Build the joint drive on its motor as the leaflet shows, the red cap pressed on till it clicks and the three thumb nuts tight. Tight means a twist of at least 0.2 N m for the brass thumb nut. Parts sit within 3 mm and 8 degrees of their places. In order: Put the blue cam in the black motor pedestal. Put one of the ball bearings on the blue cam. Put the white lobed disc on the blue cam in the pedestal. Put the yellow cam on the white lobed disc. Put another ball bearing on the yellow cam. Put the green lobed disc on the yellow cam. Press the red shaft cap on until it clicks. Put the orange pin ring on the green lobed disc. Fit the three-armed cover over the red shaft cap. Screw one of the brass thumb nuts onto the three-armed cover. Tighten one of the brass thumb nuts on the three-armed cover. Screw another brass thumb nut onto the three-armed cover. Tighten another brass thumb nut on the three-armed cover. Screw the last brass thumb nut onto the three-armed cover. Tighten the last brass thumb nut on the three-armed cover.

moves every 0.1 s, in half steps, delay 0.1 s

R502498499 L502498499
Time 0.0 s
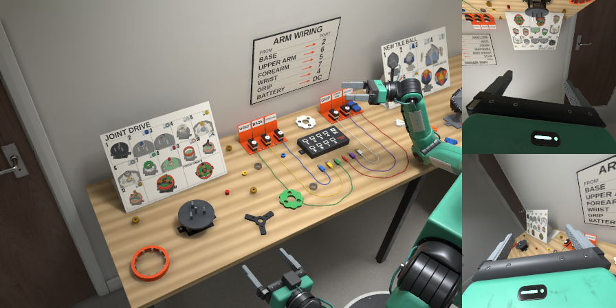C543 R600704548401507512513525596110e701779554 L524731397445507583418482447110e587812342

R502494499 L502496499
R502486499e500490500 L502486499e500488500
R502476499e500478498 L502474499e501476502
R502466499e500468498 L502464499e501466502
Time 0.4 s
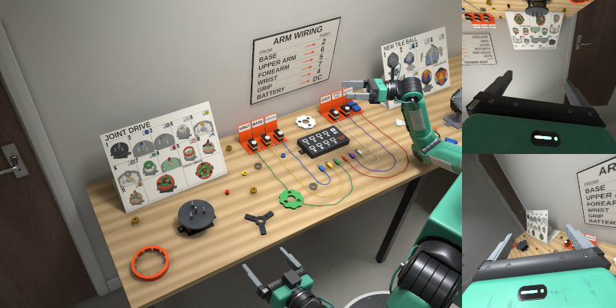C543 R600701547401507512513526596110e701776554 L524728397445507583418482447110e587809342

R502456499e498460501 L502456499e496460499
R502446500e495452505 L502448500e489452495
R502448500e495452503 L500448500e491452496
R502454499e498456501 L502452499e496456499
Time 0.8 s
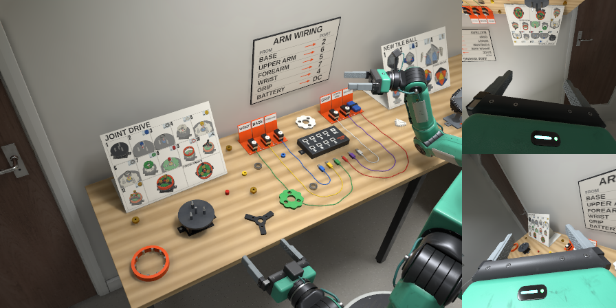C543 R600690548401507512513525596110e700766555 L523718397445508583418482447110e585800341

R502456499e500458500 L502456499e498458500
R502460499e500462498 L502460499e501462502
R502460499e500462498 L502460499e501460502
R502458499e500460500 L502458499e500460500
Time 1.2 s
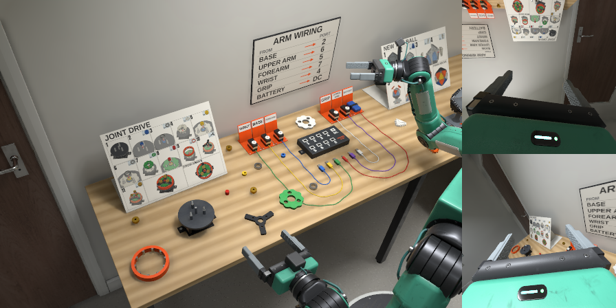C543 R600681547401507512513526596110e700757555 L523708397445508583417482447110e586790341

R502460499e500462500 L502458499e500460500
R502458499e500462498 L502458499e500460502
R502458499e500460498 L502458499e501460502
R502456500e500458500 L502456499e500458500
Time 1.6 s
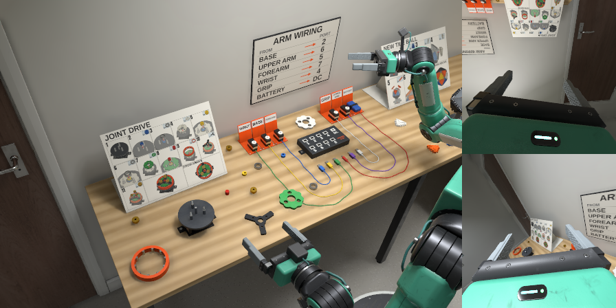C543 R600672547401507512513526596110e700748555 L523699397445508583417482447110e586781341

R504458499e500460500 L502458499e500460500
R504458499e500462500 L502458499e500460500
R502458499e498460500 L502458500e500460500
R502460499e500462498 L502460500e501460502
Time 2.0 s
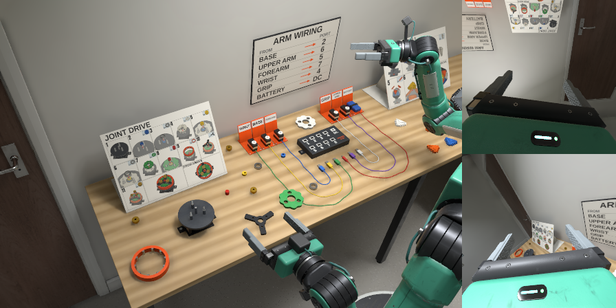C543 R600663548401507512513525596110e700739555 L523690397445507583418482447110e586772341

R502462499e502462499 L502462499e503462503
R502466499e505466497 L502466499e509466504
R502476499e503476495 L502476499e511474505
L502488499
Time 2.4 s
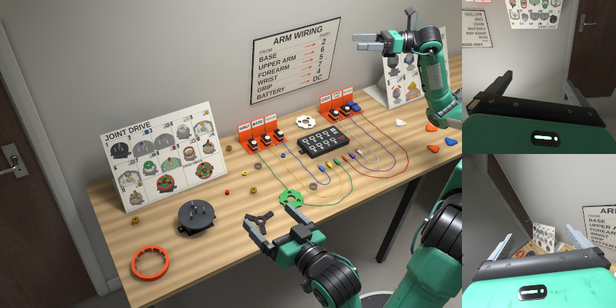C543 R600656547401507512513525596110e701732554 L523683397445507583418482447110e587765342

hold
hold
hold
R502496499
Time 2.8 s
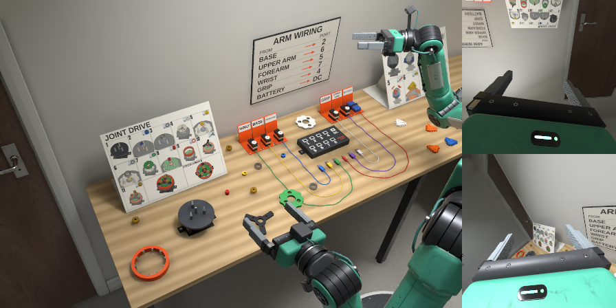C543 R600656548401507512513525596110e701732554 L523683397445508583418482447110e587765342

hold
B504503500
B511508499
B521514499
B530520499
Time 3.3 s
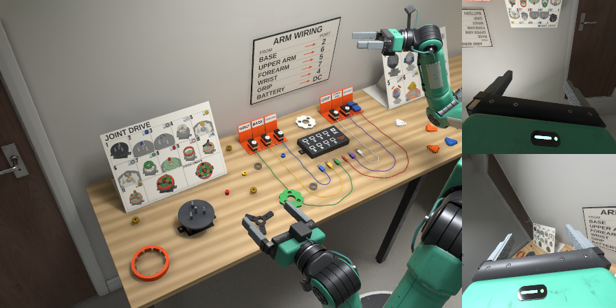C543 R598656548401507512514525596110e696732555 L521683398445507583418481447110e581765343

B538526498
B544530498
B548533498
R503496497 B552535497
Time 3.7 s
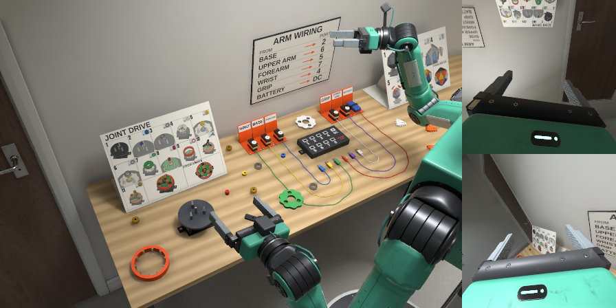C543 R573656553401507513514526596110e674732558 L495683403445508583417482447110e558765347

B553536497
B553536498
B551535498
B546532498
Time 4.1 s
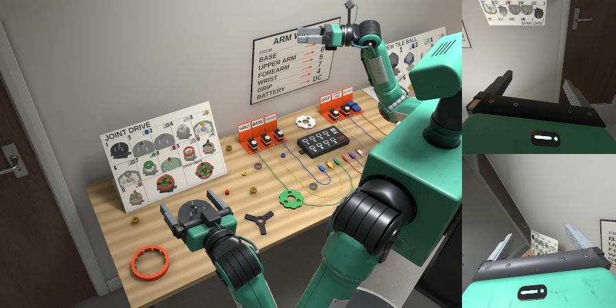C543 R546656558401507514515526596110e648732562 L467683408446508584417482448110e530765352

B540528498
B534523498
B526517498
B517511499
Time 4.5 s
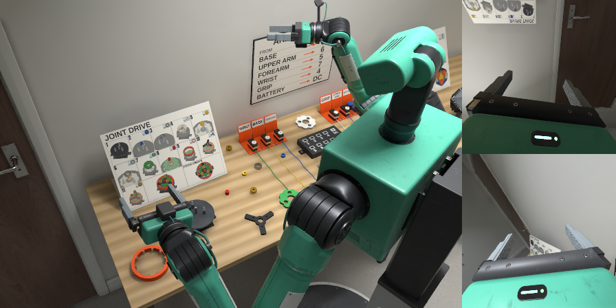C543 R530656561401507514515525595110e630731565 L450684412446508584416482448110e512765356

B507505500
hold
hold
hold
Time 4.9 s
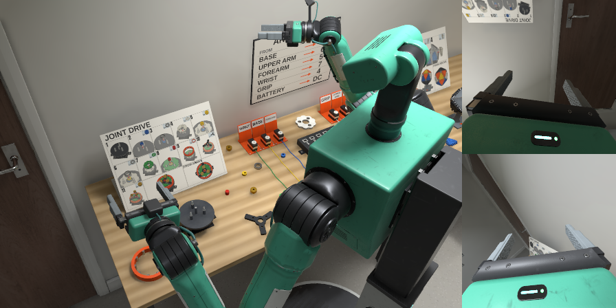C543 R527656561401507514515525595110e628731566 L447683412446507584416482448110e510765356

hold
R504526501501500494460
R516556500501500486460 L502498499
R529586501502500482460
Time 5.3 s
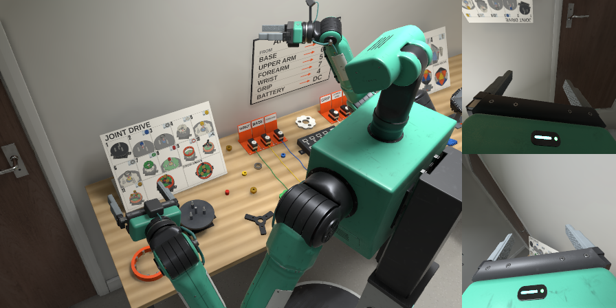C543 R527660562402510514516524596096e633733565 L446683413446508584416482448110e510765356

R533608502503498480460
R533620502501498478467
R532624504502498476500
R530626503502498474500
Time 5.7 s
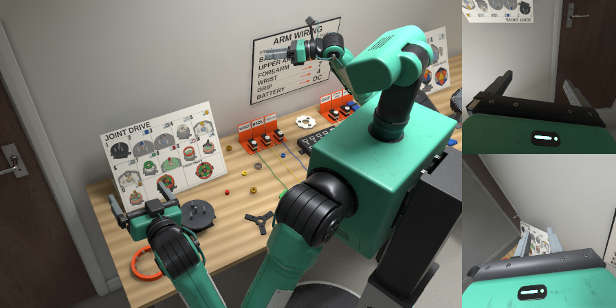C543 R534685562404525514519520596034e651740558 L447683413446508584416482448110e510765356

R533626502503496472500
R533626502503496470500
R533626502504496468500
R533626502504496468500
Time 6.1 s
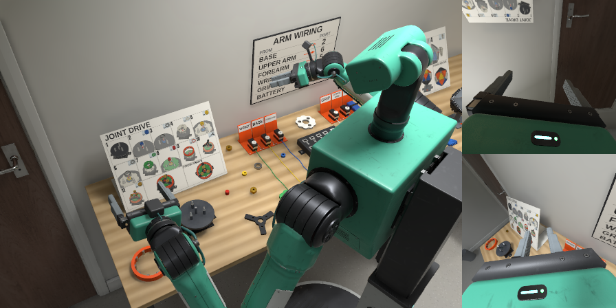C543 R541717563413548512520512597034e667741551 L447683413446507584416482448110e510765356

R532626504503496470500
R533624502501494469500
R533624502501494469500
R533626502501494469500
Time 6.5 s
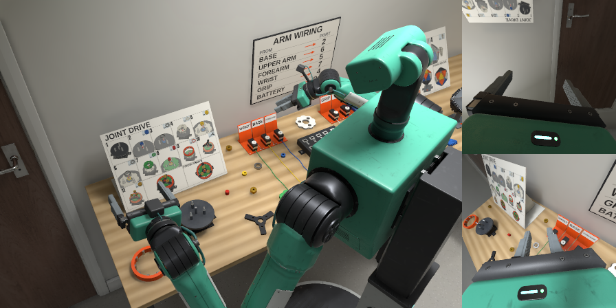C543 R547741564424564510518507598034e676740547 L447683413446508584416482448110e510765356

R533626502501494471500
R532626504502494474500
R532624504502496476500
R531618501500496475500
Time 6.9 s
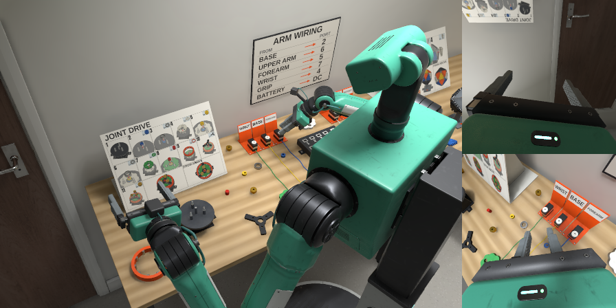C543 R554770565438578507515502599034e678742544 L447683413446508584416482448110e510765356

R525606500499494477500
R516582500500496482500
R511554498501496486500
R506526499500498490500
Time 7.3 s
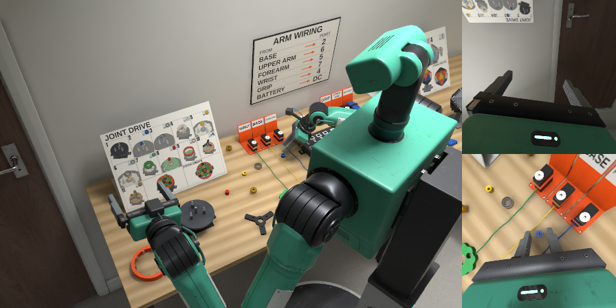C543 R559792565452588505511500599034e676744542 L447683413446508584416482448110e510765356

hold
R502498499500500500500
hold
hold
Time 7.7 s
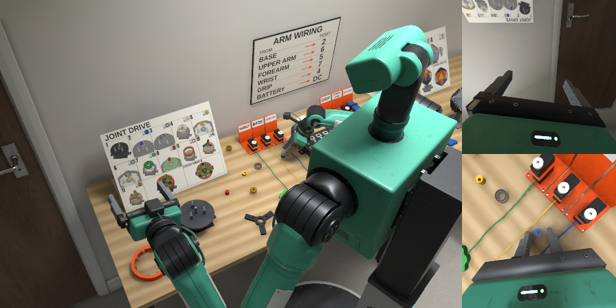C543 R559793565454588505511500599034e676745543 L447683413446507584416482448110e510765356

hold
hold
hold
R500496498
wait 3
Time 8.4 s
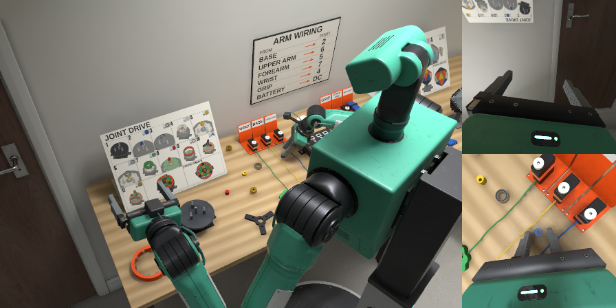C543 R559793565454588505511500599034e676745543 L447683413446508584416482448110e510765356

R500500498500512500500
R499504498500524500500
R497510497500530500500
R499514498502528500500
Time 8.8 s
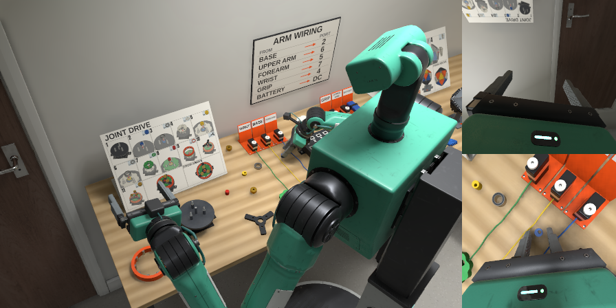C543 R558794565455588511526501597034e674748540 L447683413446508584416482448110e510765356

R501512496502516500500
R500504498
hold
hold
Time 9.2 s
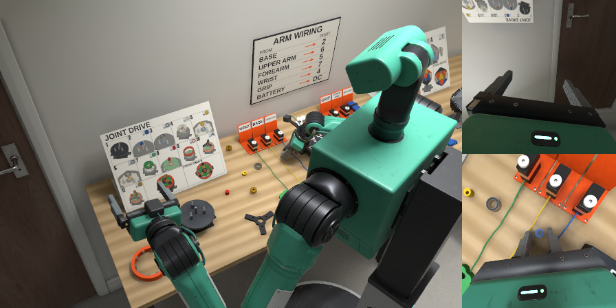C543 R558796565456588515532500595034e674750537 L447683413446508584416482448110e510765356

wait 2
R502500499
R502504499
R502506499
R500508498
R500508500
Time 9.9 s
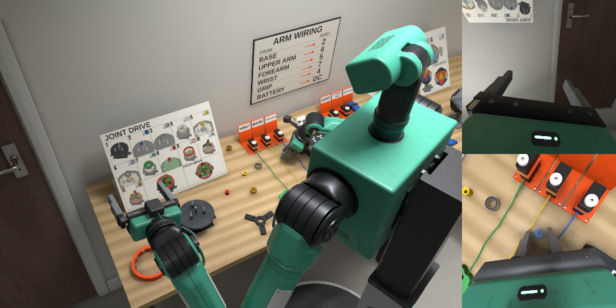C543 R558797565456588515532500595034e674751537 L447683413446508584416482448110e510765356

R502508500
R502498499
hold
R500498500
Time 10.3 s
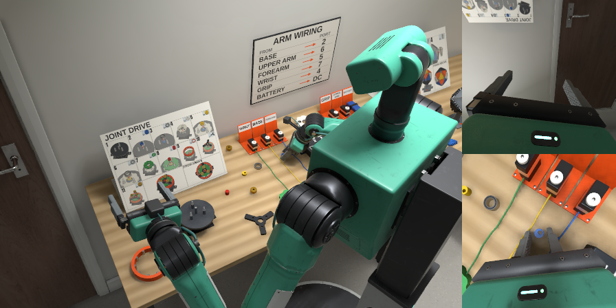C543 R558798564456588515532500595034e674751537 L447683413446508584416482448110e510765356

hold
hold
hold
R502498500500500500466
hold
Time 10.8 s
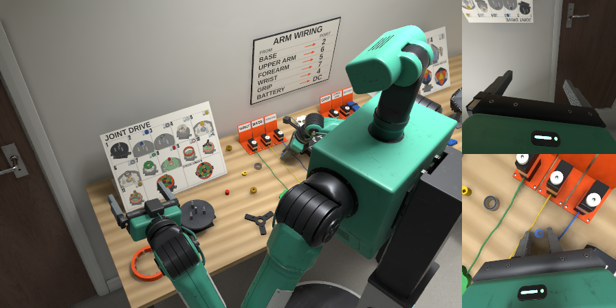C543 R558798565456588515532500595031e674751537 L447683413446508584416482448110e510765356

R502500499
R502500499
hold
hold
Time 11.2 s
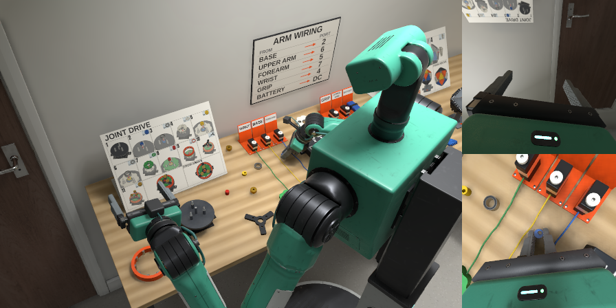C543 R558798565456588515532500595018e674751537 L447683413446507584416482448110e510765356

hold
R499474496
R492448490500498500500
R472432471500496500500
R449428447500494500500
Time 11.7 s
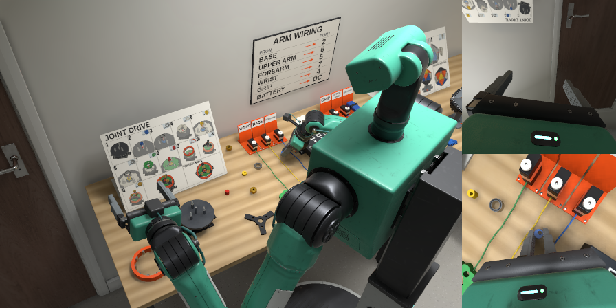C543 R557791563456588515531500595018e671750539 L447683413446508584416482448110e510765356

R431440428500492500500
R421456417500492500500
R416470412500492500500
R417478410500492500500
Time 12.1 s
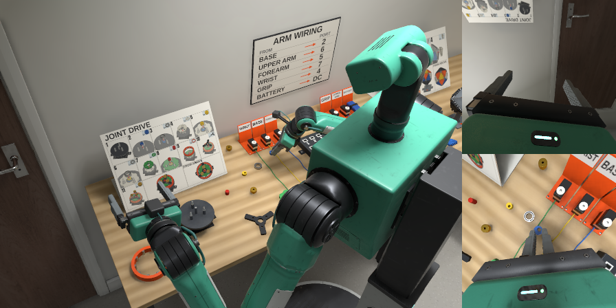C543 R541779547455588513526500596000e652758539 L447683413446508584416482448110e510765356

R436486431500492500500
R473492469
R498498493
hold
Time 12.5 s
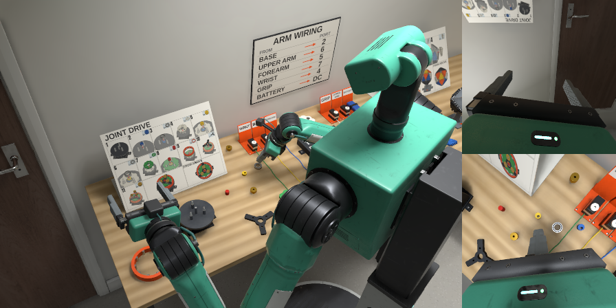C543 R530777535455589511522499597000e642761537 L447683413446508584416482448110e510765356

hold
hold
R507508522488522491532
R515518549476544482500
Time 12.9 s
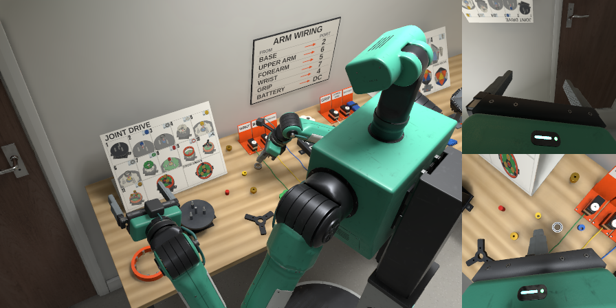C543 R530777536456589511524500597000e640761537 L447683413446508584416482448110e510765356

R521530575471560476500e473490516
R526540595470572472500e478466548
R529544600473578469500e477454562
R526542589477576468500e471452559
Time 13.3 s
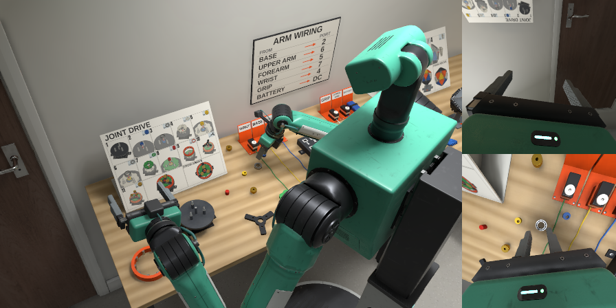C543 R534785554478597506568511572032e635756545 L447683413446508584416482448110e510765356

R520538562484568471500e468460546
R512532536492556475500e467474527
R507518514497532485500e477490511
R503502503499510496500
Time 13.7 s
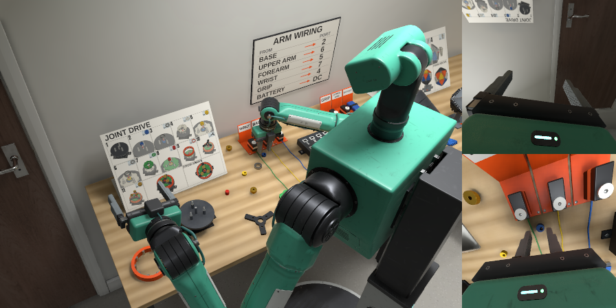C543 R538793566500600500595500532032e629750551 L447683413446508584416482448110e510765356

hold
hold
R500510498500494500500
R500520498500488500500
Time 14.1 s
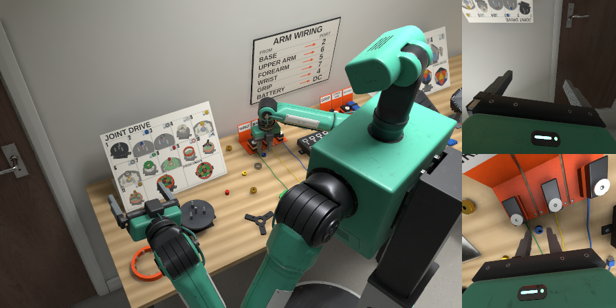C543 R538794566500600500595500532032e629750551 L447683413446507584416482448110e510765356

R502522499
R502518499
R502512499
R502506499
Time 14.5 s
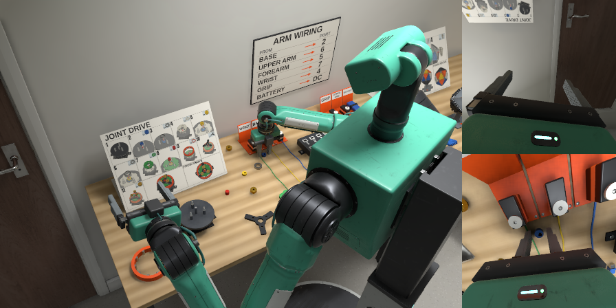C543 R538798565500600500593500536032e629750551 L447683413446508584416482448110e510765356

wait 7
R502498499500500500468
hold
hold
hold
hold
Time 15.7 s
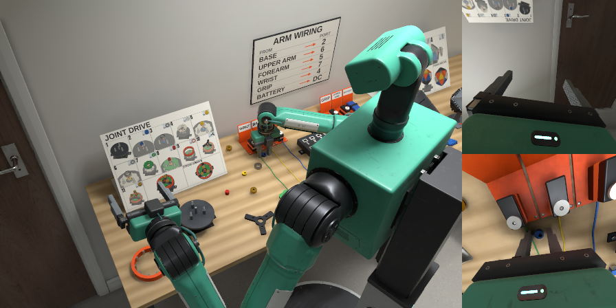C543 R538798565500600500593500536032e630750550 L447683413446508584416482448110e510765356

R502498500
hold
hold
hold
hold
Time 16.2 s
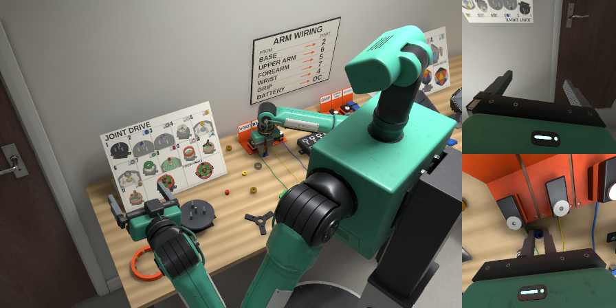C543 R538798565500600500593500536018e630750550 L447683413446508584416482448110e510765356

R501474496502490500500
R496446491500480500500
R477428468500466502500e476472523
R459424441500454500500e458462531
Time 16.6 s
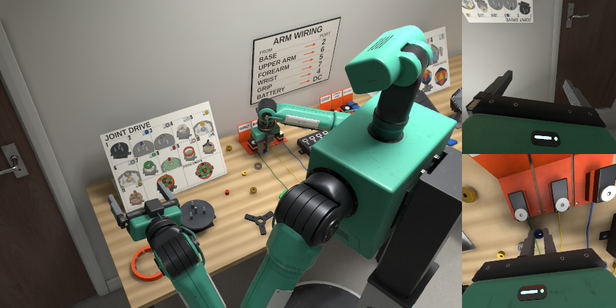C543 R536789562500600500587500549018e628747554 L447683413446507584416482448110e510765356

R444436418500446500500e438460528
R434454406498440500500e423462520
R430468399498434500500e413472504
R428476398500430500500e408482488
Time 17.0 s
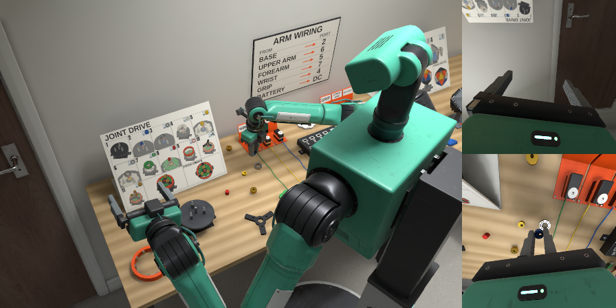C543 R521778542500600500556500583018e612739558 L447683413446508584416482448110e510765356

R428480398500426500500e407486477
R430482399500424500500
R430482397500424502500
R428480396498424501500
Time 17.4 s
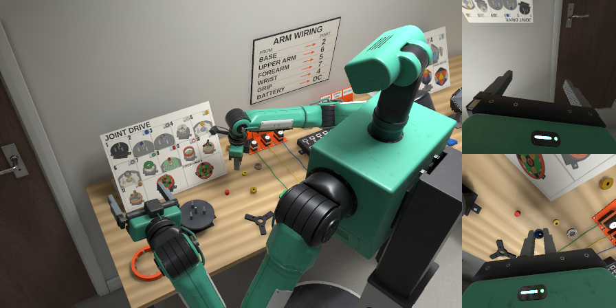C543 R505774520500600501502499600018e591735552 L447683413446508584416482448110e510765356

R428480398498426500500
R428480398500428500500
R430482399500432502500e410472439
R430484399500434502500e414474430
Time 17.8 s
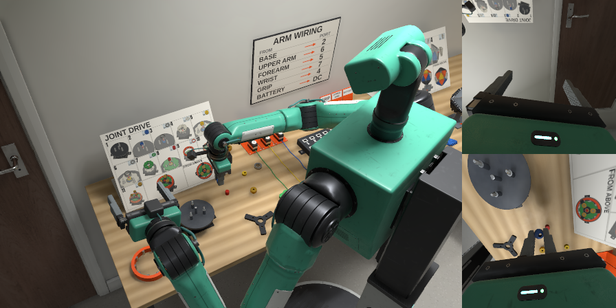C543 R489771497501600501449500586018e569728541 L447683413446508584416482448110e510765356

R435490404500440502500
R440496416500448502500
R459506441500458502500
R477516466500470502500
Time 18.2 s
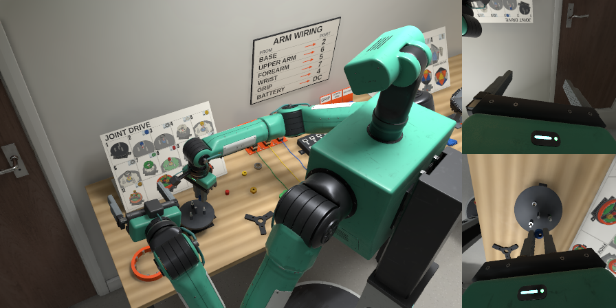C543 R475770479500600501419499559018e555722527 L447683412446508584416482448110e509765356

R493512486498484501500
hold
hold
R502498500500500500500
